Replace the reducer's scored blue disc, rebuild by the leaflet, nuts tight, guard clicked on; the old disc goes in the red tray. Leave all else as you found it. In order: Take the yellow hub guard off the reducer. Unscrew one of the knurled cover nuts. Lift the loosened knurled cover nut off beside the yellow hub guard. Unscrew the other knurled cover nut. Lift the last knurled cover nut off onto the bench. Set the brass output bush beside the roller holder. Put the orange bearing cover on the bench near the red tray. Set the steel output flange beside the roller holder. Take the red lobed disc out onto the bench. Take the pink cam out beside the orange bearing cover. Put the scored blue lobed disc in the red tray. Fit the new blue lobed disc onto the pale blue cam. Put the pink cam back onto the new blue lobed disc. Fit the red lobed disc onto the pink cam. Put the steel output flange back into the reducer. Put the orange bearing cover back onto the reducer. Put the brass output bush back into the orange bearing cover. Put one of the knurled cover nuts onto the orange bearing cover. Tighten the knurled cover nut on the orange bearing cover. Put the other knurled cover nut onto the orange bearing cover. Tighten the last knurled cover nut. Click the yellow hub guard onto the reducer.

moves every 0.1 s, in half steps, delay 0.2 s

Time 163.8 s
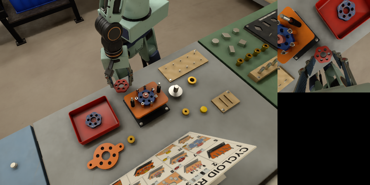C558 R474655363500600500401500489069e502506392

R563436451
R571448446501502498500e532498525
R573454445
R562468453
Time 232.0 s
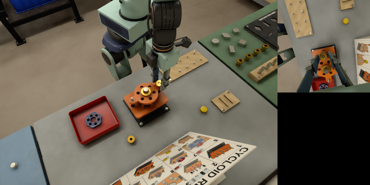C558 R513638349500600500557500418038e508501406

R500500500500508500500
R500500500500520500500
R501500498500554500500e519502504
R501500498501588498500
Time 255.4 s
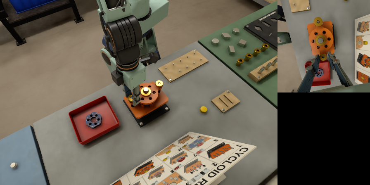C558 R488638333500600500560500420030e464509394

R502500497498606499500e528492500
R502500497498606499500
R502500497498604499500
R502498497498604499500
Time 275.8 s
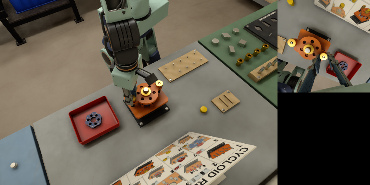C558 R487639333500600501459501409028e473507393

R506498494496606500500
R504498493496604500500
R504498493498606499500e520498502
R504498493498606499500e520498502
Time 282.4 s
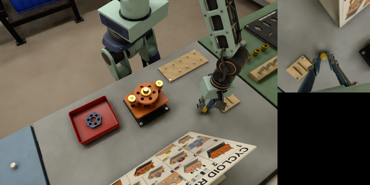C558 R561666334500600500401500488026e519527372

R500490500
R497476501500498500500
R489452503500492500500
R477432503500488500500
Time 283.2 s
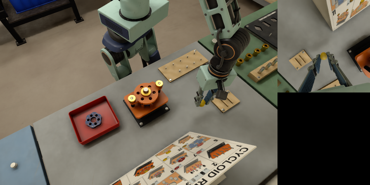C558 R553650335500600499402500479026e512518378

R405458512502484501500
R405458512502484501500
R405458512502484501500
R405458512502484501500e453474549
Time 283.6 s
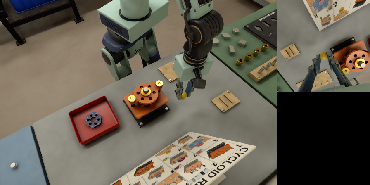C558 R533639337501600499406500467026e498508388

R405460512501486503500e459476550
R411462511501486503500
R422468510502486501500
R439480509502490501500
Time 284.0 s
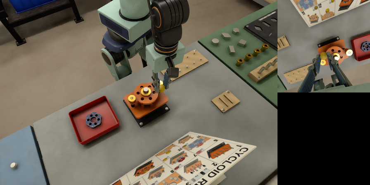C558 R512630340500600499410500456026e488502400

R461500503501492503500
R481518501501494503500
R494524499
R500520500500498500500
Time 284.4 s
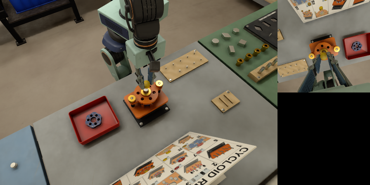C558 R501628341500600500414500449026e484499406

R500510500
hold
hold
hold
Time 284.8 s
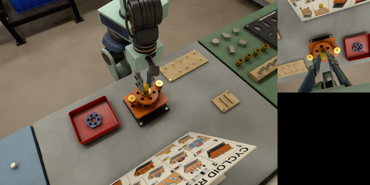C558 R500631341500600500415500448026e484500403

hold
R502506501
R504512500
R504514500
R503512499
hold
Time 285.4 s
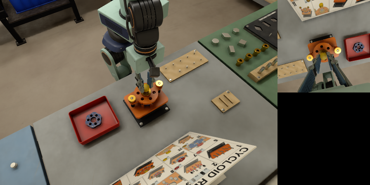C558 R501633341500600500415500448026e484501402

hold
hold
R500506500
R500512500
R500516500
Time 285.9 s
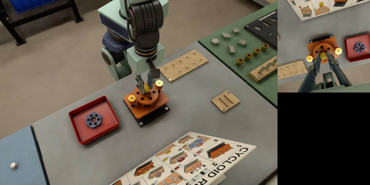C558 R501634341500600500415500448026e484501401

R500518500
R500518500
R500522500
R500522500
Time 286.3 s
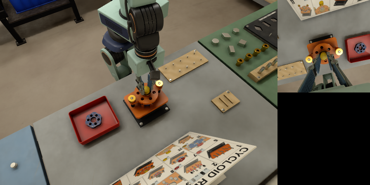C558 R501636341500600500415500448026e483502399

hold
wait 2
R500514500
R500508500
R500500500
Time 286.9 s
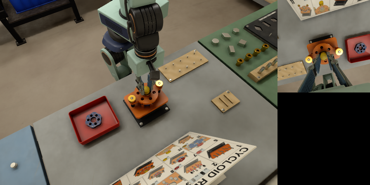C558 R501636341500600500415500448026e483502399

R500494500
hold
hold
hold
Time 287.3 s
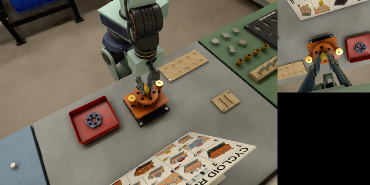C558 R501636341500600500415500448026e483502400

R500496500500500500516
hold
hold
hold
hold
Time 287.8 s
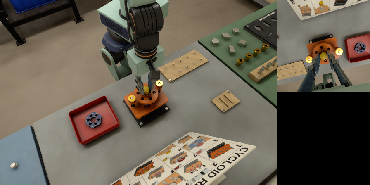C558 R501636341500600500415500448035e484502400

hold
R500496500
R500486500
R500470500
R501452503
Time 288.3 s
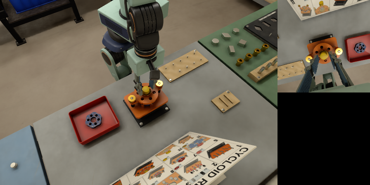C558 R501635341500600500415500448042e484502400

R498436508
R490426517
R484430528500500500540
R480444535500500500540
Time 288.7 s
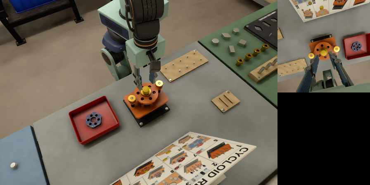C558 R501625342500600500415500448042e485499408

R482460531500500500540
R487476523503500499540
R494488510503500499540
R496496502502500501540
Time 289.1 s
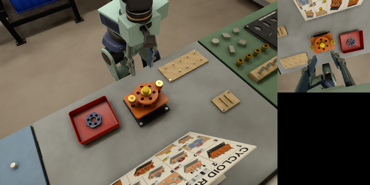C558 R497612348500600499415499448065e490495424

R500500500500500500540
R500500500500500500531
hold
hold
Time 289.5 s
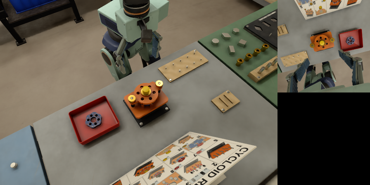C558 R496611350500600500415500448121e491495425

hold
hold
hold
hold
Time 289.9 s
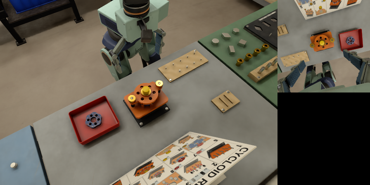C558 R496610350500600500415500448138e491495425

hold
hold
hold
hold
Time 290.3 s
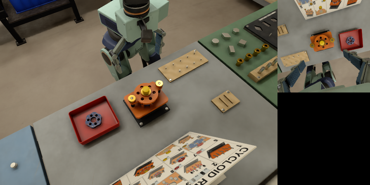C558 R496610350500600500415500448138e491495425

hold
hold
hold
hold
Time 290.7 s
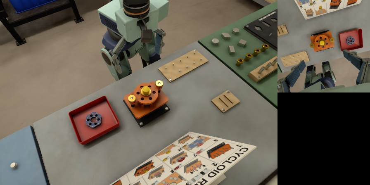C558 R496610350500600500415500448138e491495425

done
